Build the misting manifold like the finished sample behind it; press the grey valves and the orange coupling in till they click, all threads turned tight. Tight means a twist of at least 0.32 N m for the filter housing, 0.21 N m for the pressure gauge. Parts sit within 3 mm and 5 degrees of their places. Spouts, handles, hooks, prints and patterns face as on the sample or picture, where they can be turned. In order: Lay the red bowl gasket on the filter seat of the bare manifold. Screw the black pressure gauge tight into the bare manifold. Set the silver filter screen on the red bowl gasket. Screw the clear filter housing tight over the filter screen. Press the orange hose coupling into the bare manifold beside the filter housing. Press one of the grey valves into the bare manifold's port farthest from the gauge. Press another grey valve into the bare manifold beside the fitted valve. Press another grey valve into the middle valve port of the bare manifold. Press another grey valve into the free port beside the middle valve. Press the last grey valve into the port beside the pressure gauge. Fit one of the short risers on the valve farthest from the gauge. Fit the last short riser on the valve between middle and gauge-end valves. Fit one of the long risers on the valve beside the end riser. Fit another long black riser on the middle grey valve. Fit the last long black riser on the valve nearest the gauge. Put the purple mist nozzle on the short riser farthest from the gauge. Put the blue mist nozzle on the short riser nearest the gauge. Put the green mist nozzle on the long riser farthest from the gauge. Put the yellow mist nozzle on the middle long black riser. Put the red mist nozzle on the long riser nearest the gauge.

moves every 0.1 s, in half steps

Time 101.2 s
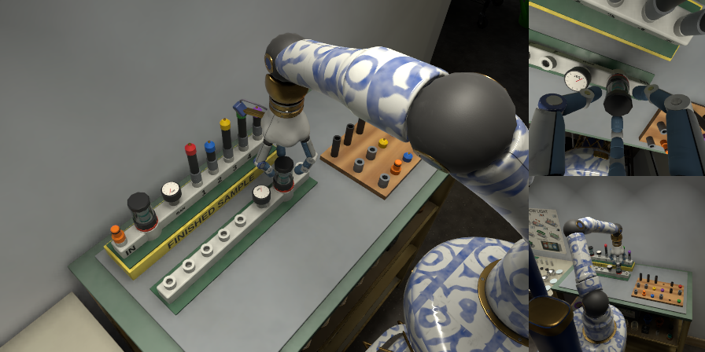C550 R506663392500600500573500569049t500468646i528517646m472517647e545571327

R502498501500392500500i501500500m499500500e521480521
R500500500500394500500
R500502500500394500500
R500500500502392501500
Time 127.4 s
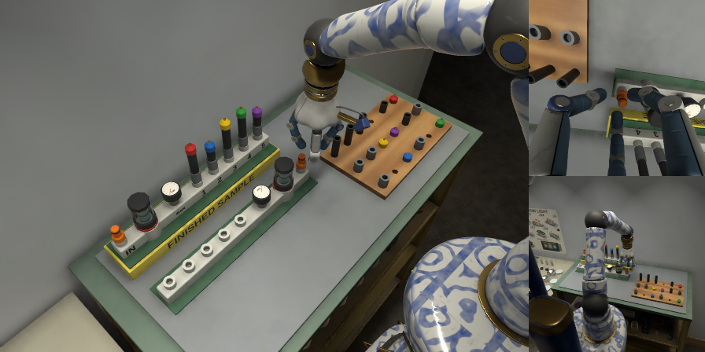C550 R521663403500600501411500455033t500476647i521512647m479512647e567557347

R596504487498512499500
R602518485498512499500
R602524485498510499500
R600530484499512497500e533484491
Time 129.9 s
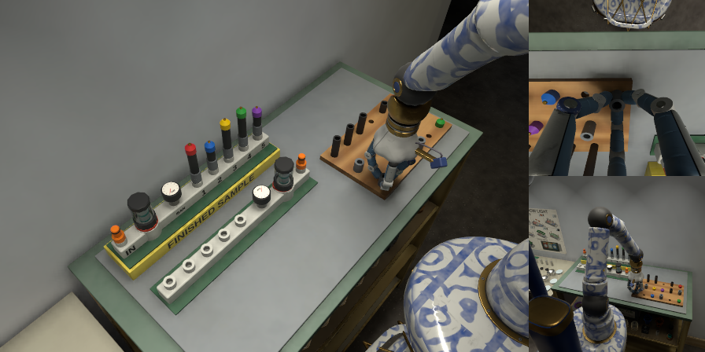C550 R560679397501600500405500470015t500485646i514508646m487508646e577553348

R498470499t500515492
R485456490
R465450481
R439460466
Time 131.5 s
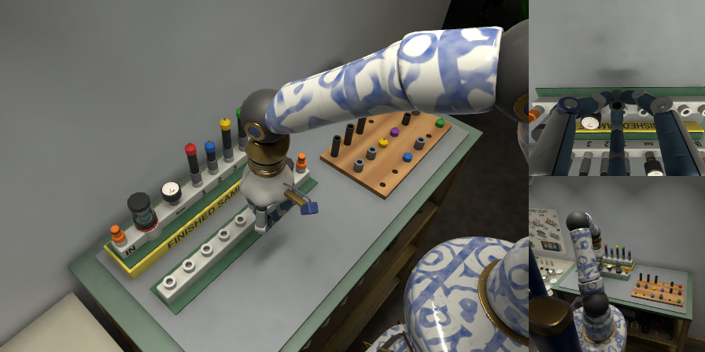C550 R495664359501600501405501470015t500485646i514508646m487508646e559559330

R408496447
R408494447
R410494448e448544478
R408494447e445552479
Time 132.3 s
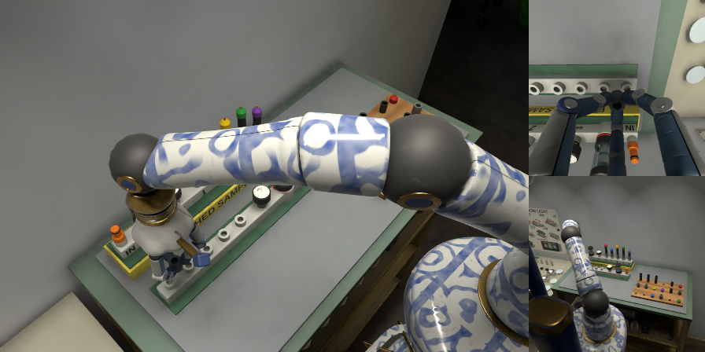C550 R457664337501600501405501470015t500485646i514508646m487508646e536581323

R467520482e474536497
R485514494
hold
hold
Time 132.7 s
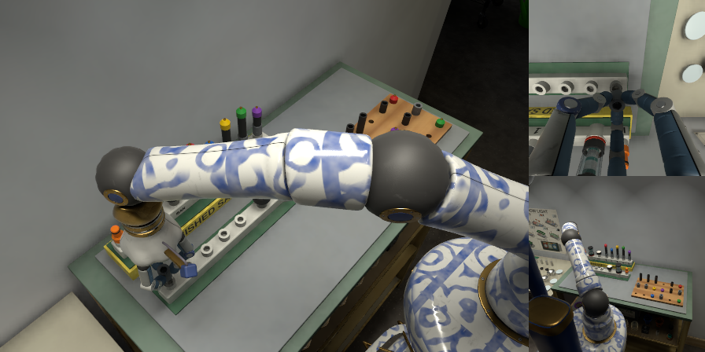C550 R454666335500600501405500470015t500485646i514508646m487508646e532587322

R502498501
Rt500517491i477488484m521486486
R504502502496500500500t500519490i475487483m523485484
R505504503t500519489i474487482m523485483
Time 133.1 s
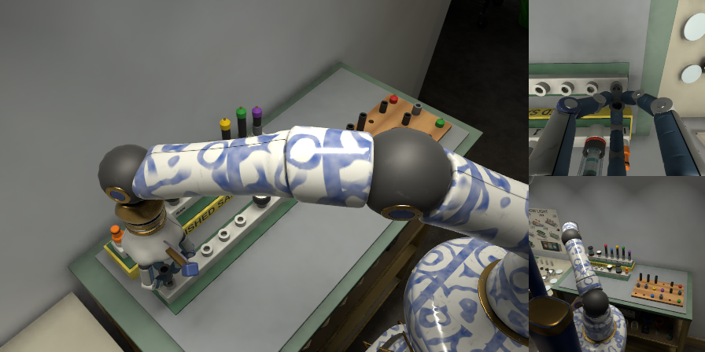C550 R454667336500600499405500470015t500485646i513508646m487507646e533586323

R504506502m524486483
R501506498498500499500i475486482
R501508498
R500510500
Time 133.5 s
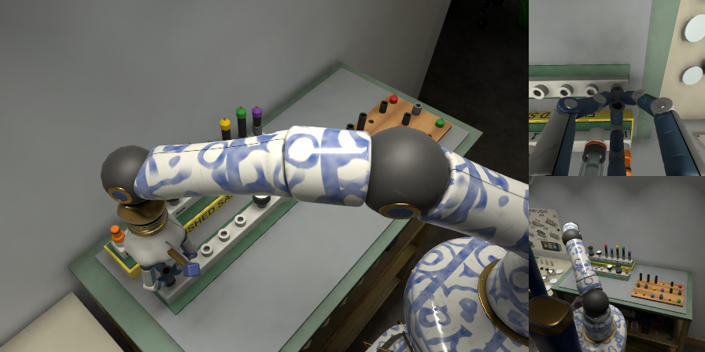C550 R455668336501600498405500470015t500485646i513508646m487507646e533587323

R500514500
R500516500
R500522500
R500528500
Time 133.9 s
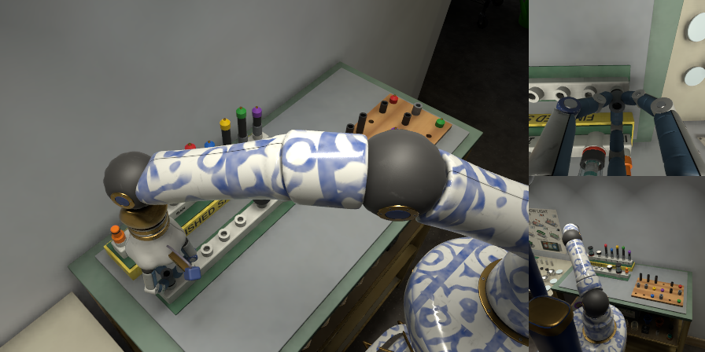C550 R455671335500600498405500470014t500485646i513508646m487508646e532588324

R502528501
R502524501
hold
hold
R502510501t500515493i481489489m519489489
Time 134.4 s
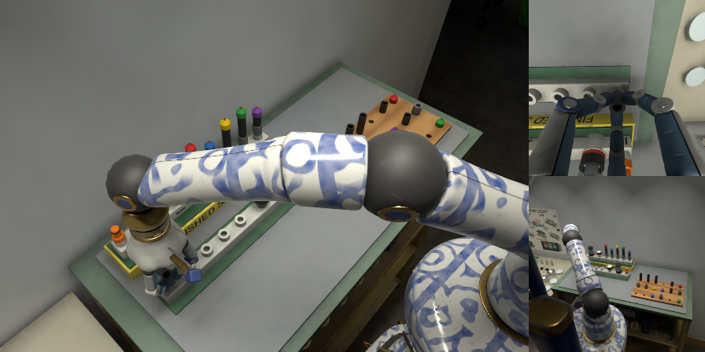C550 R455672335500600498405499470014t500486645i513508645m487508645e532588324

R502500501t500505498i493496497m507496497
R500498500t500499500i500499500m500499500
R502498501t500499500i501500500m499500500
R502498501503500499500t500499499i501501499m499501499
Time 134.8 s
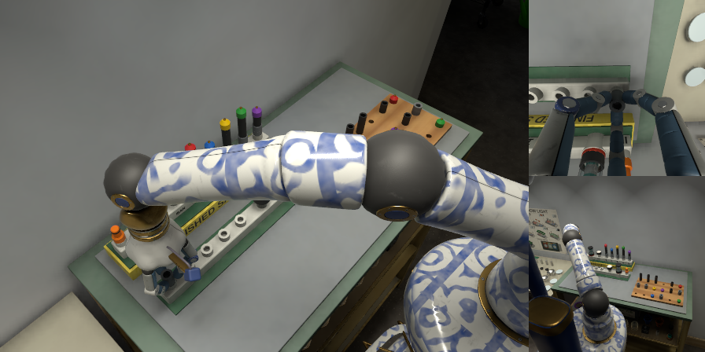C550 R455671335500600498405500470018t500483646i515509646m485509646e532588324

R500498500504500500500t500498499i501501499m499501499
Rt500494500i504503500m496502500
Rt500493501i505503501m495503501
Rt500495501
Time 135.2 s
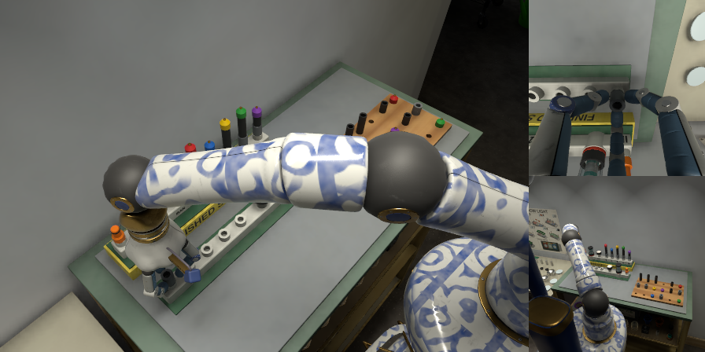C550 R455671336500600500405500470024t500480645i517511646m483510646e532588323

Rm497502501
R502496501
R502480501i501500500
R510462503t500499501m499500500
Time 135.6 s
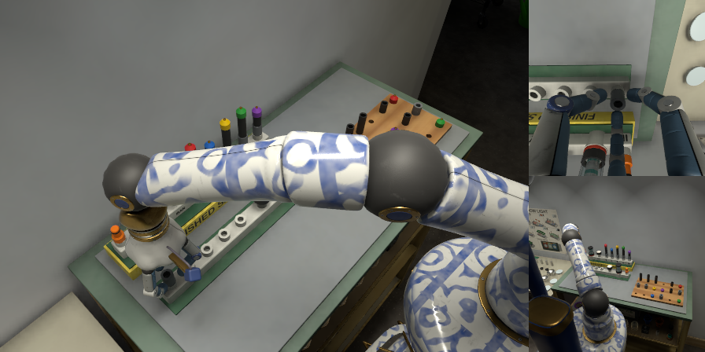C550 R455669336500600500405500470032t500476646i521512647m479512647e532587323

R540464515500502500500
R573476529500506500500
R593488535500508500500
R601496537500508500500e563430498
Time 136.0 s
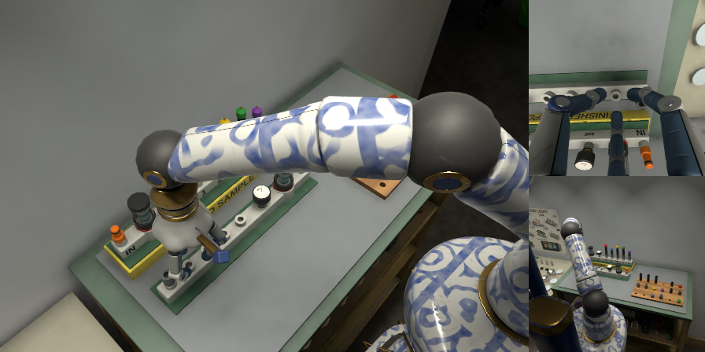C550 R465664340500600500404500473033t500475647i521512647m479512647e543573323

R600502542501510498500
R598502545501510498500
R596504550501510498500
R595504552501508498500
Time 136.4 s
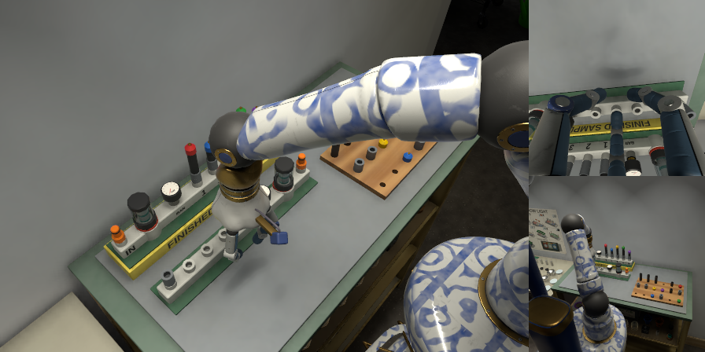C550 R490665350499600500402499480033t500475647i521512647m479512647e556561325

R592504557501508498500
R589502563499510497500
R584502567499510497500
R579504571501510498500
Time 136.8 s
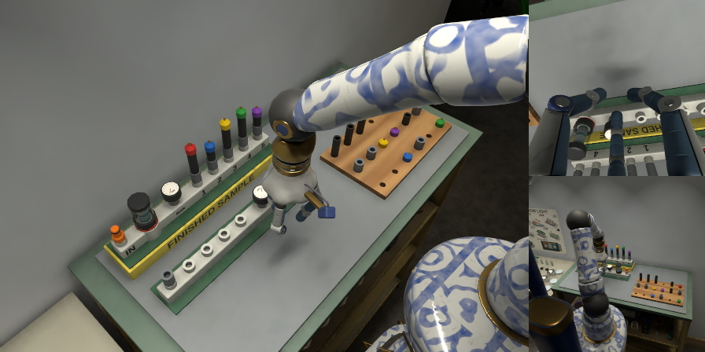C550 R509665364499600500401499487033t500475647i521512647m479512647e566555330

R578504575501508498500e523490520
R576504578501508498500
R572504581501510498500
R571504583501510498500
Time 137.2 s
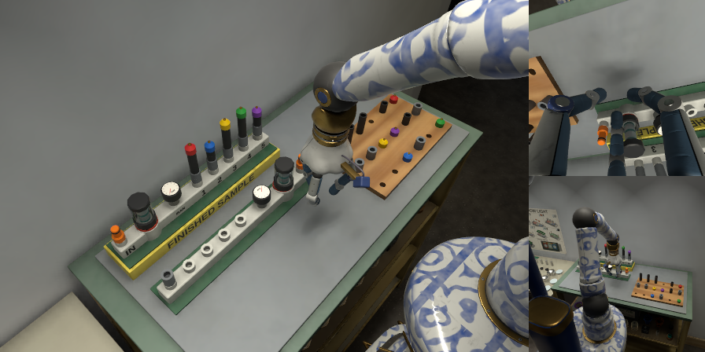C550 R525666381500600500400500494033t500475647i521512647m479512647e571553336

R569504582501508498500
R568504583500508500500
R569510582500510500500
R565520577501510498500
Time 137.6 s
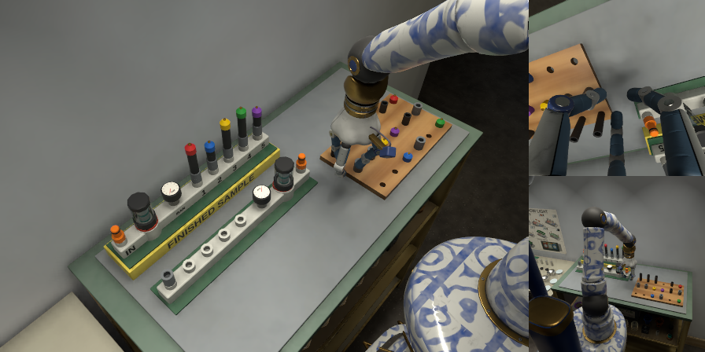C550 R540668399499600499400499500033t500475647i521512647m479512647e573554345

R549536557503506499500
R531548535503504499500e475522532
R514546517
R503534506
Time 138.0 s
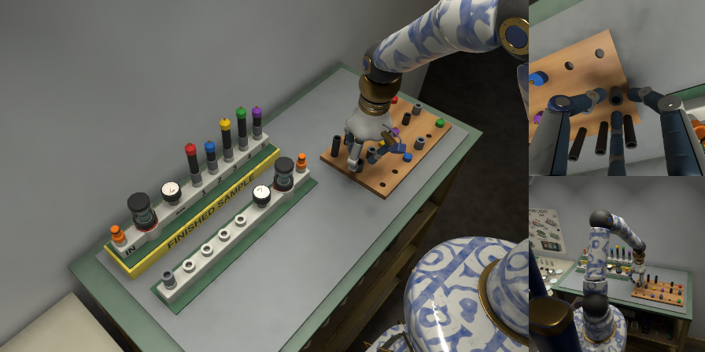C550 R548677408500600500400500504033t500475647i521512647m479512647e568558352

R500518500
hold
hold
hold
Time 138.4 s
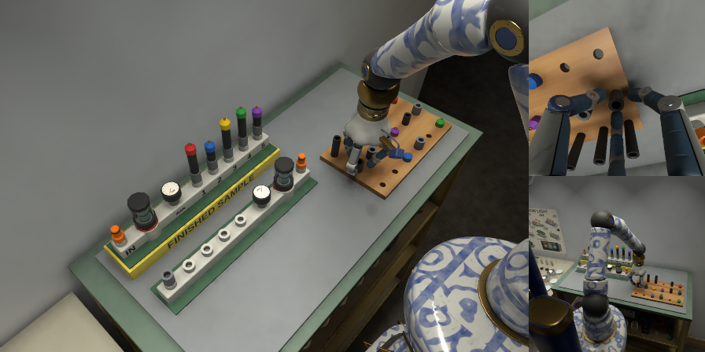C550 R548679408500600500400500504033t500475647i521512647m479512647e567559353

Rt500504500i497498500m502499500
Rt500506500i495497500m504498500
Rt500506500m504498500
Rt500506500i495497500m504498500
Rt500506500i495497500m504498500
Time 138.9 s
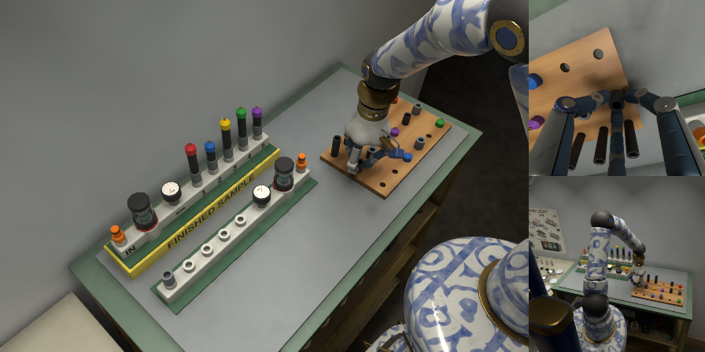C550 R548679408500600500400500504024t500481647i517510647m482510647e567559353

Rt500506500i495497500m504497500
Rt500501500i499500500m504497500
Rt500505497i494497496m505497497
Rt500511494i486492492m513493493
